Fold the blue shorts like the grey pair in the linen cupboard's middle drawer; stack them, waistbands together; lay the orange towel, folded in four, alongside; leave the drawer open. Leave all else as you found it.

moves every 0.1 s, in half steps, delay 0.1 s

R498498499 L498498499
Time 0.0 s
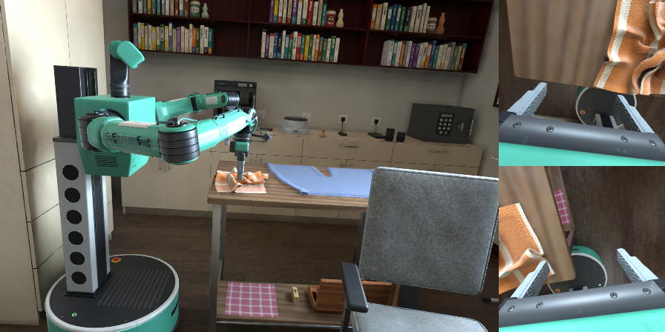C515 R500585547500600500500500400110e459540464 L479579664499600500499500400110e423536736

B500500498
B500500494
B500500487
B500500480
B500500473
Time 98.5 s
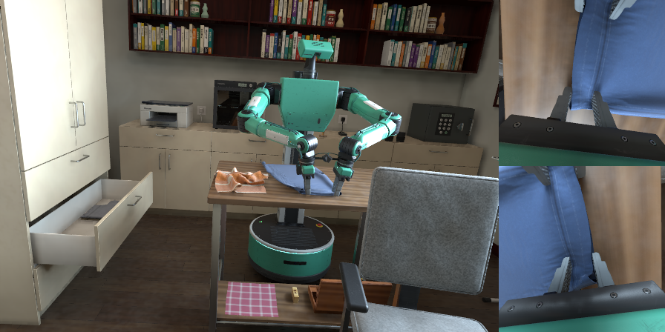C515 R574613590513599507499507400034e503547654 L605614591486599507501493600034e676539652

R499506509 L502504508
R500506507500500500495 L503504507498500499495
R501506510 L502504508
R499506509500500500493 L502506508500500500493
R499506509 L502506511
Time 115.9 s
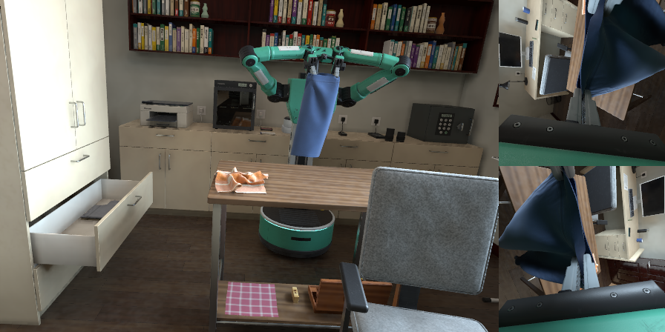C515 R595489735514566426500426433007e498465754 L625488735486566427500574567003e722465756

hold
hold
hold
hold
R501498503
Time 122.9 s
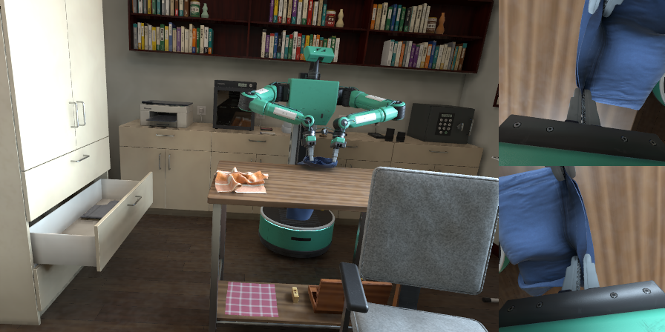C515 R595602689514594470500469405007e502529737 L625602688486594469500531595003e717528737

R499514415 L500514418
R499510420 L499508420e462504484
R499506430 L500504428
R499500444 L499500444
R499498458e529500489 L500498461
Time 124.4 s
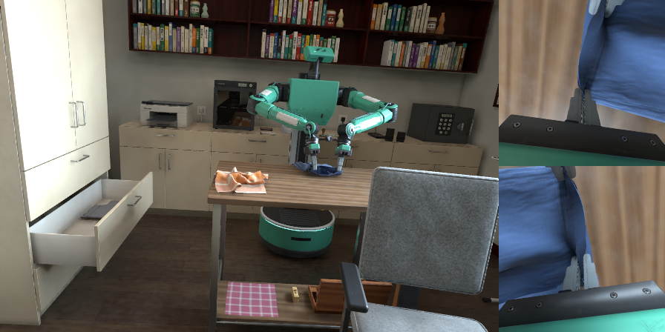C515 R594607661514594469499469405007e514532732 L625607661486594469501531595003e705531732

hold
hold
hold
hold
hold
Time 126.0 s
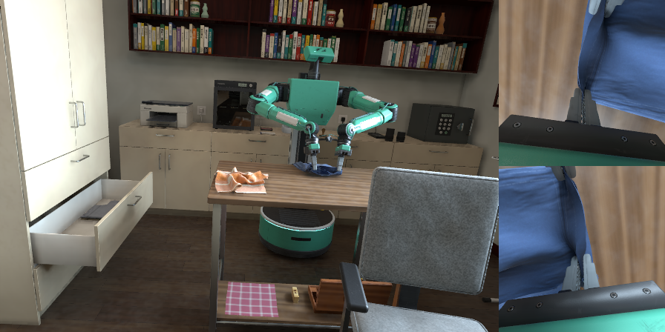C515 R594607661514594469499469405007e514532732 L625607661486594469500531595003e705531732

B501500500
B506500500
B514500500
B523500499
B530500499
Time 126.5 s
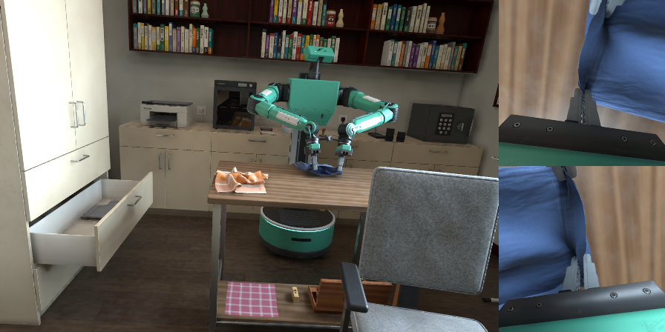C515 R594606658514594469499469405007e514532729 L625606658486594469500532595003e705531729

B536500499
B542500499
B546500499
B549500499
B552500499
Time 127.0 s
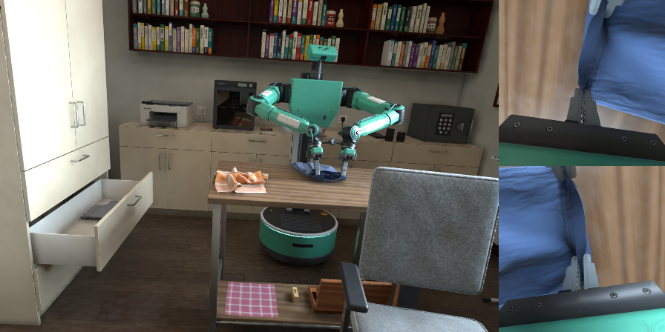C515 R594607635513594469499469405007e513532709 L624607635486594469501531595003e704531709

B553500499
B553500499
B551500499
B547500499
B544500499
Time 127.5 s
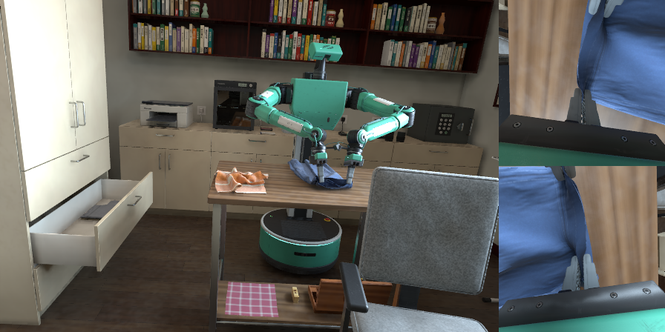C515 R593607607513594469499469405007e512532681 L623607607486594469501531595003e704531680

B539500499
B533500499
B527500499
B519500499
B511500500
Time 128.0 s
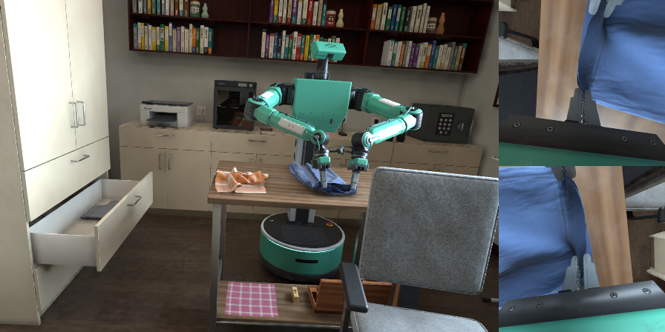C515 R592607589513594469498469405007e512532662 L622607588486594469502531595003e703531660

hold
hold
R499496502500500500500
hold
hold
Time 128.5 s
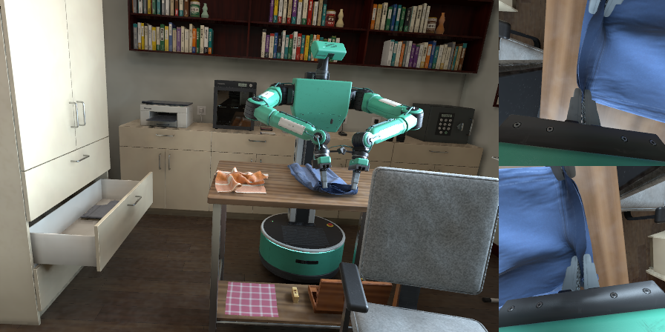C515 R592606587513594469498469405007e512532659 L622606587486594469502531595003e703531657

R502500501
hold
hold
hold
R500508500510498499500 L500508500510498499500
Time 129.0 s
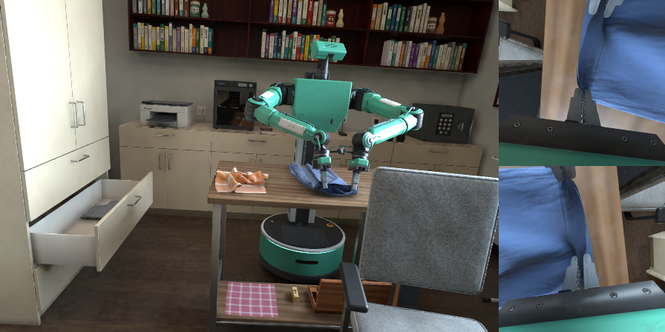C515 R592607587513594469498469405007e512532659 L622607587486594469502531595003e703531657

R499516497520498499500 L500516500521498502500
R499518497523498498500 L499516497523498501500
R499512497522500500512 L499512497522500500515
R500504500514500500500 L500506500513500499500
R501500503
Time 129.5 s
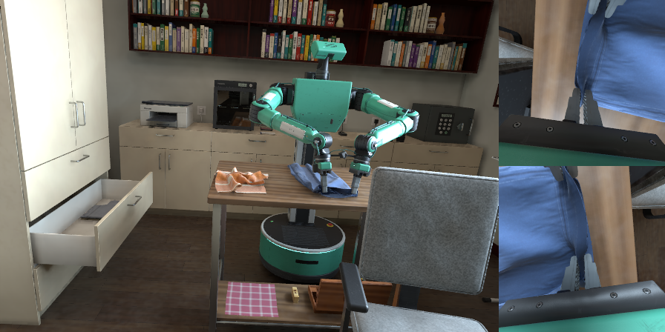C515 R592610586514598485499485401018e518535658 L622611586486598486500514599017e697534655

L501496503500500500500
hold
hold
hold
hold
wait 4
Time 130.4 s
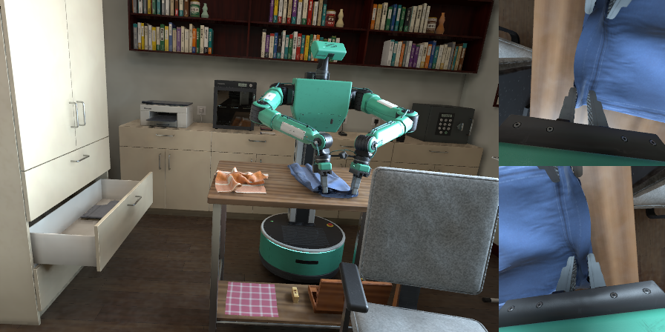C515 R592610586514598486499486401018e518535657 L622610586486598486500514599018e697534655

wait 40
R500498500 L500498500
R500498483 L501498484
R499498466 L499498466
R500498457496500499500 L499498456496500499500
R500494457491500499503 L500494457493500500504
R499484463490500501500 L500484464490500501500
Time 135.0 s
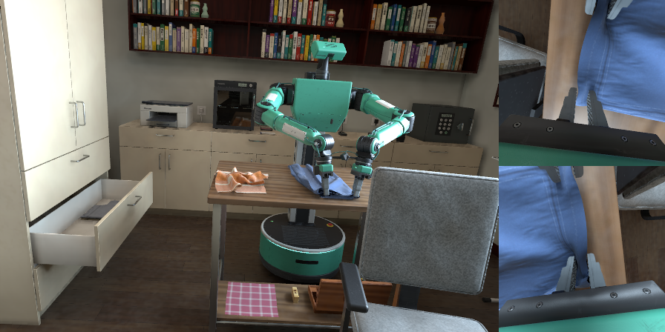C515 R592611578514598485500485401019e523536656 L622611578486598485500515599018e692535654

R499470473490500501512 L501470474490500501516
R499444487e502470494 L499444490e496470492
R499424504497502501500e492460494 L501424506498498499500
R494434523502508501500e480466501 L508432524501492498500
R488462540507516500504e472478505 L517458543506484499504
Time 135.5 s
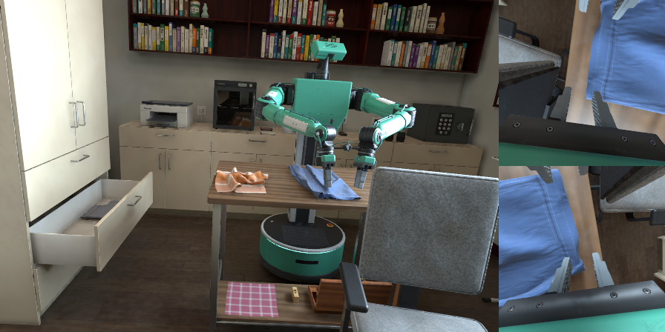C515 R591598574514597479498479402034e524530655 L623598574486597480499520598034e691528653

R482472555510524499500 L525468560512476501500
R480466569513530499503 L528462572513470502503
R477466576514532500500 L528460579514468500500
R477468581514534500503 L526462583514466500500
R477474581514534500500e458484515 L523470581516466501500e540482515
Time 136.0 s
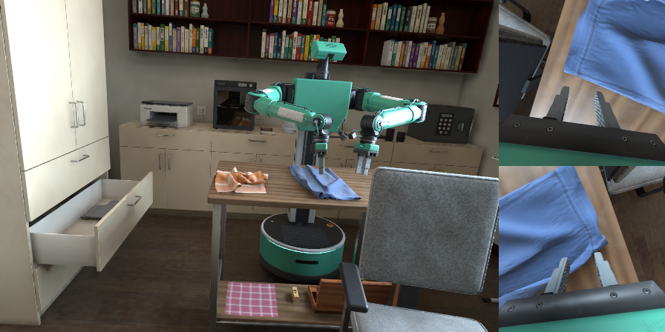C515 R586590591510599487474489404044e511524658 L629588591491599487475511596041e705522657

R477482581514534500500e460486516 L518476577516466501504e534484513
R477490584514534500500e459494518 L510484574514466500500e527490513
R477494584512536501500e461500519 L506494574512466501500
R480496583507536500500e458502523 L502496572508464498500
R480500583504536501503e457502524 L502498569506464499500
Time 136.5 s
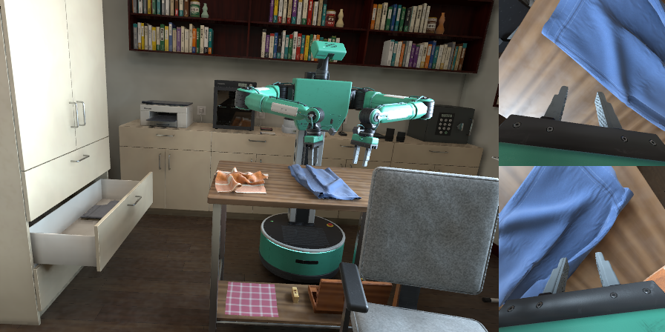C515 R580586612506600495444499417044e499520664 L633584611493600495445500583045e716518661

R479502585504536501500e460498524 L500500568503464499500
R481504586504536501500 L500502568504464498503
R481504586503536502500 L500500565504464498500
R480508588503536502500 L499502562504464498500
R478510589503536502500 L498506564503464499500
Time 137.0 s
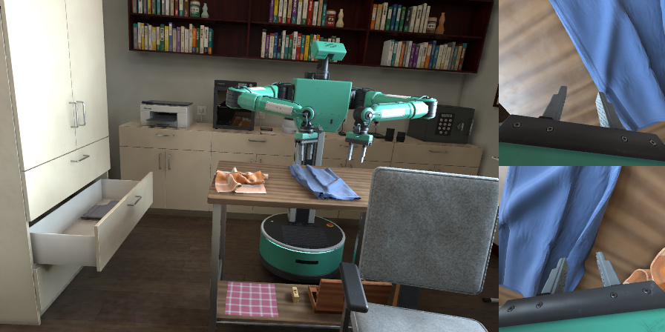C515 R575587635504600496419501441047e487520671 L633584629496600496420499560048e721518664

R480510588504536501503e469506525 L496506563503464499500
R480514590504536501500e472508524 L496508563506464499500
R482518591503536502500e473512523 L496510560506464499500
R481524593503536502500e474520524 L496514560504462498500
R483524590502536501500e477522523 L494514556503464499503
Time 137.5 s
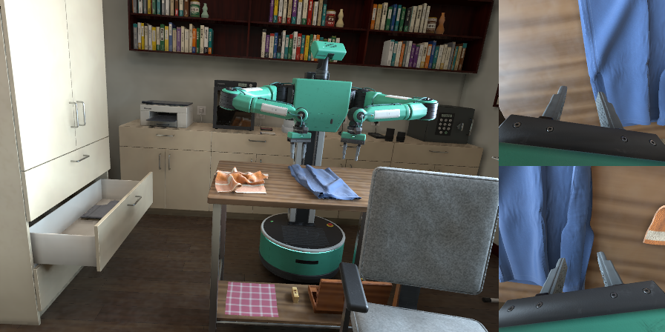C515 R569592659501600498404501471050e479523678 L632586646498600498404499529048e723519665

R482526587503534499500e483520522 L491516552503468499500
R486524578504530501500e486520517 L493516546503472499500
R489520563503524502500 L494514537503476499500
R491516545502516501500 L495510525501482498500
R496510524 L497504515
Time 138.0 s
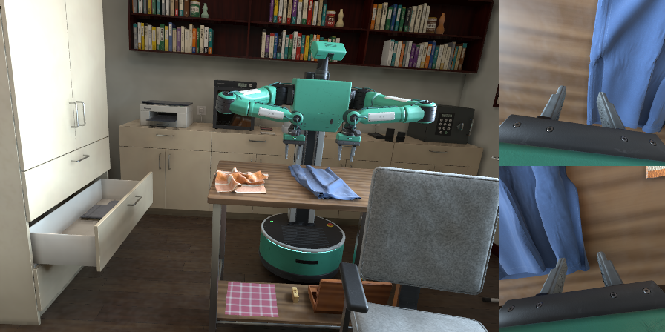C515 R565598679500600500400500498050e474528683 L630591657500600500400500503051e722523665

R499502509500502500500 L498500506
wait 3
R502498501
hold
R503498499
hold
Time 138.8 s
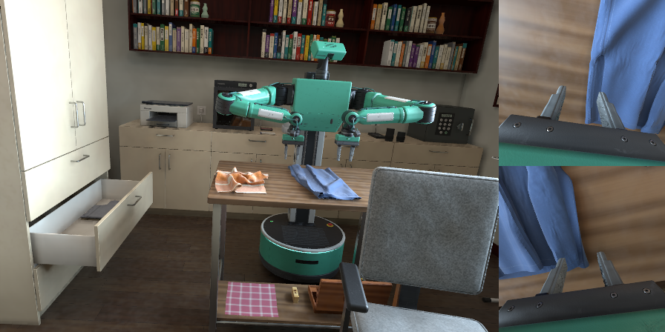C515 R565599681500600500400500500050e473530684 L630591658500600500400500501051e721523664

hold
hold
R504498501 L497498501499508502503
R508498496 L494498498498516503507e498496499
R513500492 L492500497494526506500
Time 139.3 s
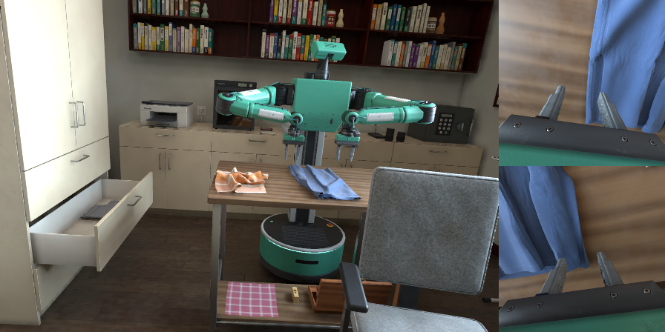C515 R566599681500600500400500500050e474530683 L629591658499600499400500505058e721523664

R514500490500500500497 L489500498493532507505
R516500491 L488500497493534507500
R514500490 L488502497493534507505
R514500490 L488502497493534507500
R513500492 L488502497493536507505e503498502
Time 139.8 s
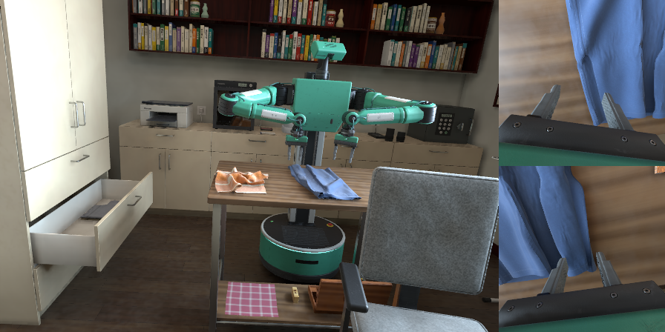C515 R569599678500600500400500500047e477530680 L626592657492600495406494534068e722524665

R513500492 L488504497493536507500
R513500492500500500497 L489506498494534506505
R512502493 L489506498494534506500
R512502493 L488506497493534507506
R512502493 L487506498493534507500
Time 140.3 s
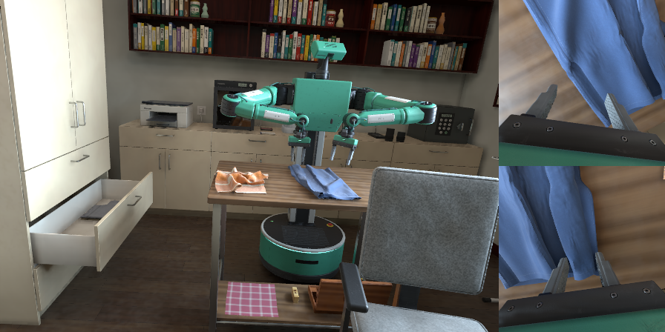C515 R573600675500600500400500500044e480531677 L623593655484598493423492564084e723524665

R509502494 L488506499493534507505
R509502494 L488508499493534507500
R509502494500500500497 L487508498493534507505e502502501
R509502494 L487508498493534507500
R508502496 L487508498493534507505
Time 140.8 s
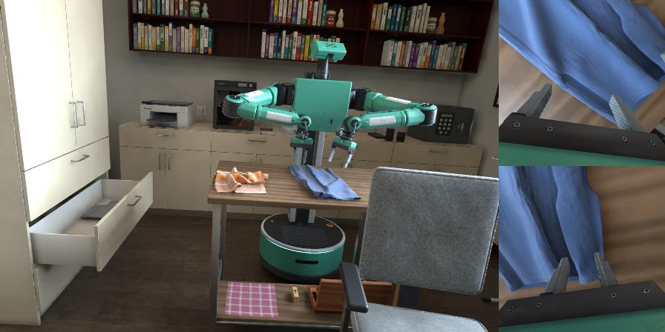C515 R575601673500600500400500500041e483532675 L619596655475597493448492585094e724526666

R508504496 L488510499493534507500
R507504497 L489510498493534507505
R507504497 L488512499493536507500
R505504496498500499497 L488512499493534507505
R504506498 L488512499491534506500
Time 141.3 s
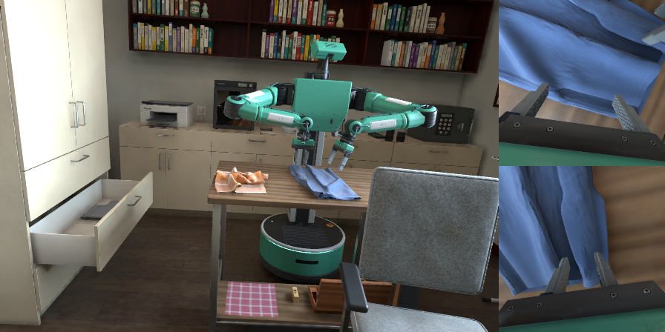C515 R577602671500600500400500500039e485533674 L616599654467594497479496598109e724528667

R504506498 L488512499492532504500e493502496
R504508498 L490516501495524504500
R504512498 L491518499498512503500
R503518499 L491526499
R503524499 L491532499
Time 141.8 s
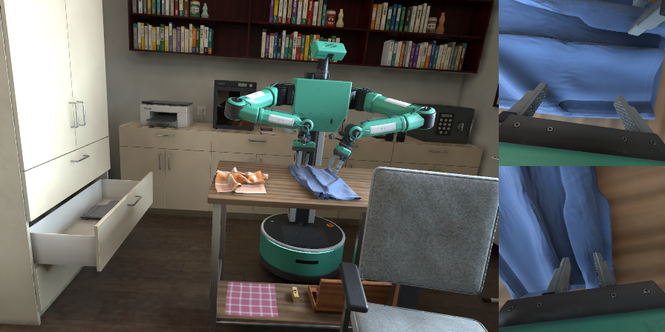C515 R578605670500600500400500500038e486534673 L613604653462593500500500600109e723530666

R502526501 L492534497500500500500
R502524501e507506497 L492530497
R502520501e507504497 L494524498
R501512498 L496516499
R500506500
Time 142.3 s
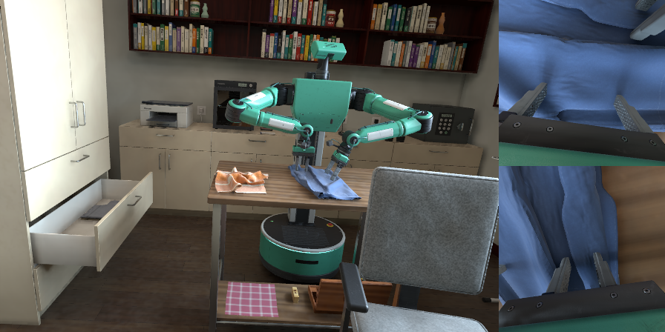C515 R578611670500600500400500500038e487537673 L611612652462593500500500600109e720535665

L501502503
hold
hold
R501500503 L501502503
R501502503 L501504503
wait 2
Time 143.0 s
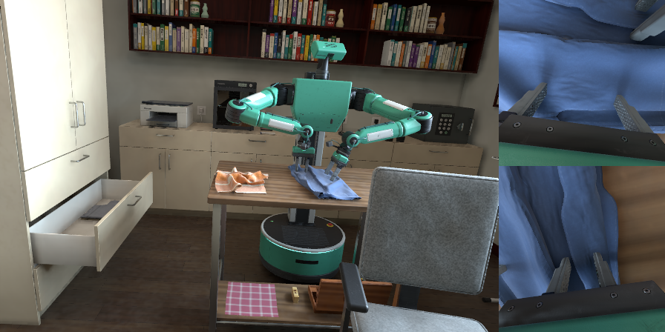C515 R578612670500600500400500500038e487538673 L611613652462593500500500600109e720536665

hold
R497500501500500500495
R494500501
R494500501500500500495
R494500501
R494500501500500500495
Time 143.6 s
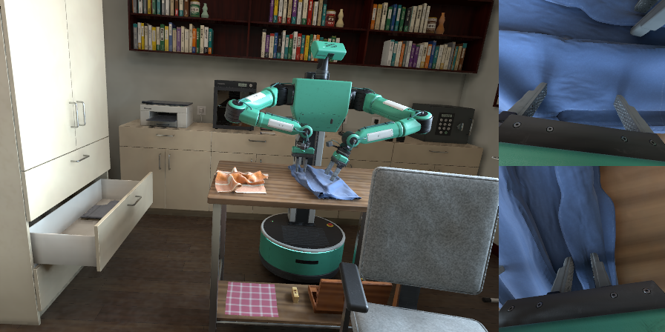C515 R578612670500600500400500500028e487537674 L611613652462593500500500600109e720536665

R493500503
R493500503500500500495
R493500500
R494500501500500500495
R494500501
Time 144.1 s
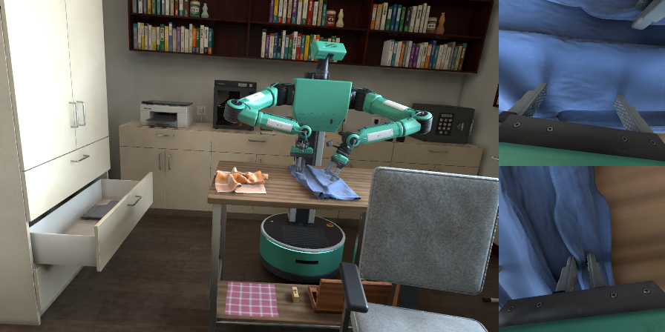C515 R576612670500600500400500500018e485537675 L611613652462593500500500600109e720536665

R496500502500500500496
hold
R499500502500500500497
hold
R499500502500500500497
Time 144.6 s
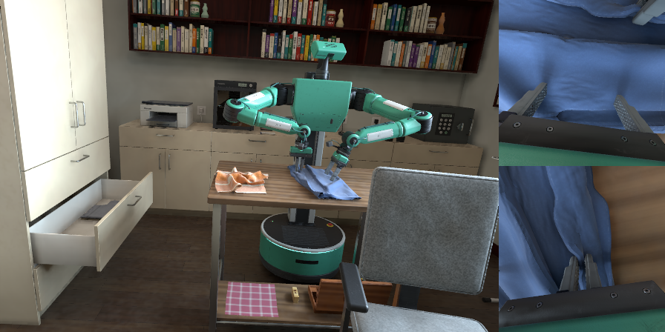C515 R575612670500600500400500500010e484537675 L611613652462593500500500600109e720536665

hold
R499500502500500500497
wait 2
R497490501
R492480502
R484470502
R480466501
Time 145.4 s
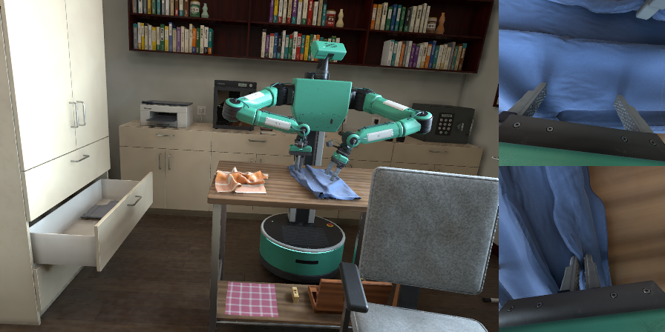C515 R574610670500600500400500500009e483536676 L611613652462593500500500600109e720536665

R477474502
R474484502
R468490500
R463494501
R462496503
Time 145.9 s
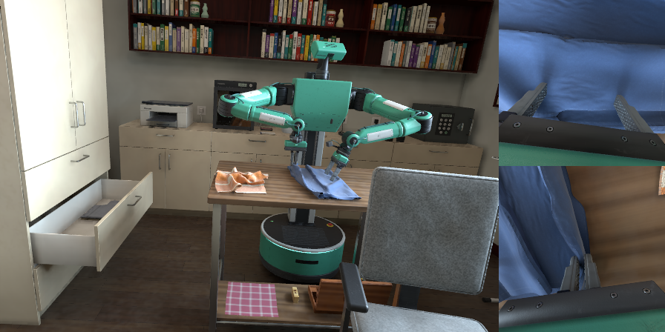C515 R566605670500600500400500500009e476532681 L611613652462593500500500600109e720536665

R460498502
R463500501e471486529
R464504503
R470510502
R473516501
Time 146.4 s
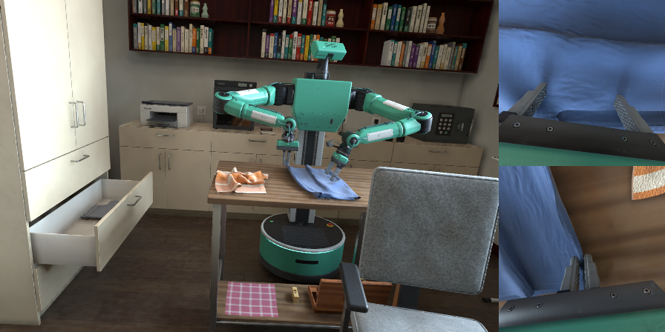C515 R556605670501600500400501500009e468529689 L611613652462593500500500600109e720536665

R480514501
R486510503
R492506502
hold
hold
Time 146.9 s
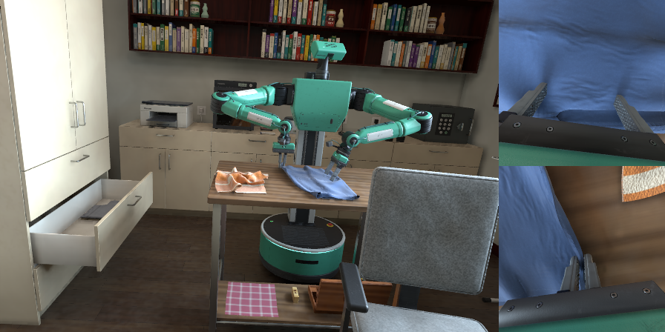C515 R552608670501600500400501500009e465530694 L611613652462593500500500600109e720536665

R502498501 L501504503
hold
R502496501
R502488501
R503476502
R509466501
R513460502
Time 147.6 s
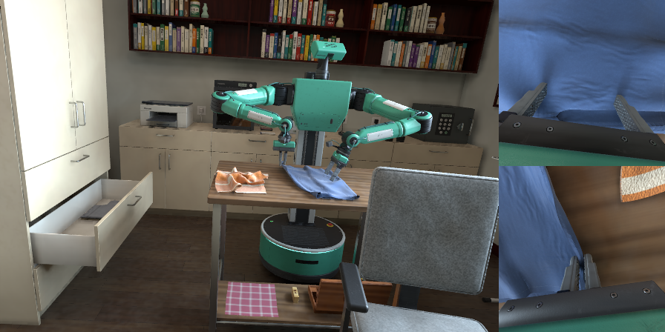C515 R553605670500600500400500500009e465529694 L611613652462593500500500600109e720536665

R517460504
R521462502
R524464504
R528466505e521484473
R530472506e522484471
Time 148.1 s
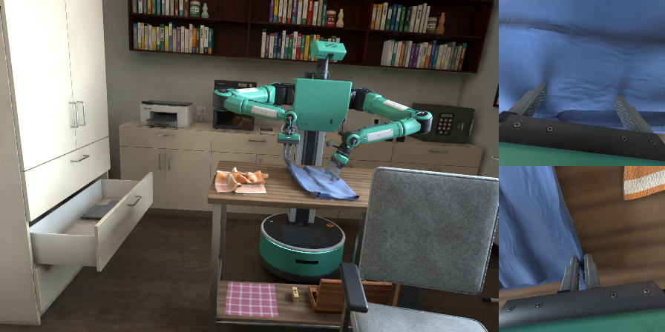C515 R558595670500600500400500500009e467526690 L611613652462593500500500600109e720536665

R529476507
R524482504
R519486503
hold
hold
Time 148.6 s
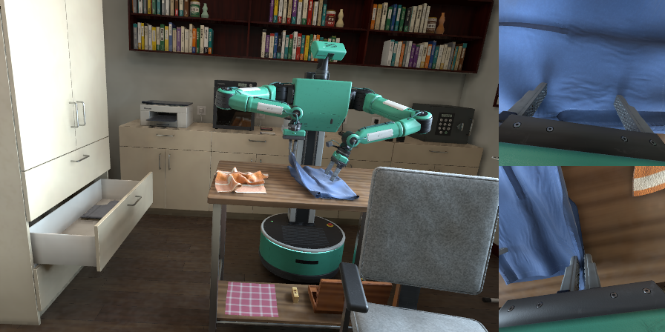C515 R564590671500600500400500500009e473523684 L611613652462593500500500600109e720536665

R501498503
hold
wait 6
L503492502
L508480503500500500490
L513468502500500500490
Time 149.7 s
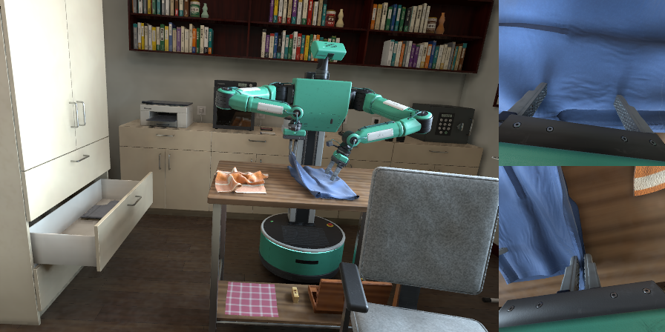C515 R564590671500600500400500500009e473523683 L611612652462593500500500600108e720535666

L515460503
L511466502501492498500
L506480502504484498494e501486498
L502490501505476496500e496490495
L502494501506468494494
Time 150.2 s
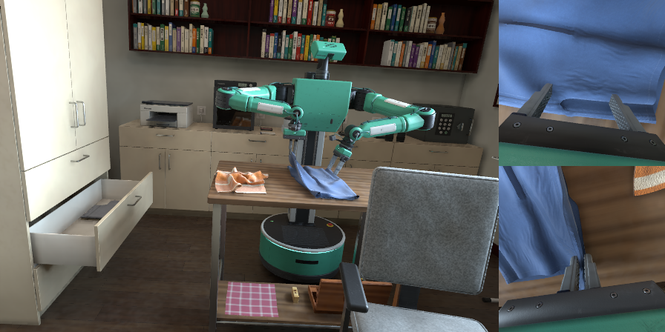C515 R564590671500600500400500500009e473523683 L614604652464593499492498600093e723531666

L502496504509464494500
L501498506509466494495
L500498507509466494500
L500496507508464496495
L500496507508464496500
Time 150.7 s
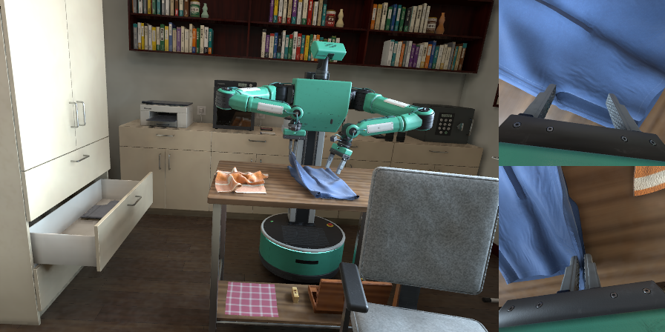C515 R564590671500600500400500500009e473523683 L614604653470595495460492591077e721531665

L502496508508466496495
L502496508509466494500e484498492
L501498510509464494495
L499498509507464493500
L501498510509466494495
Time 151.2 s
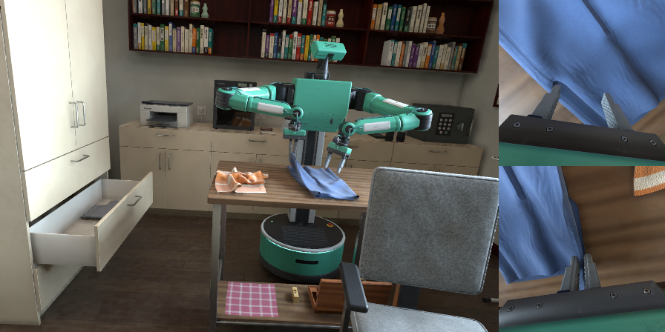C515 R564590671500600500400500500009e473523683 L614603655477597494432488572067e718532664

L501498510508466496500
L501498510508464496495
L499498509509464494500
L499498509509466494495
L499498509508466496500e486498493
